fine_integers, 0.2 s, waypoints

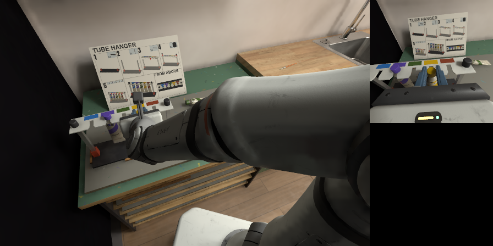R 348 411 222, 76 50 -41, 55 -83 0, 22. Base. Head 14 49. Camera -1 169 624, 64 16 -75, 24 -97 0
34807,41064,22181,-23010,-6915,-14920,2202,0,0,0,2472,8549

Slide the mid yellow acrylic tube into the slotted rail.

35612,41583,22161,-23010,-6914,-14922,84,-16,3,-1,2470,8549
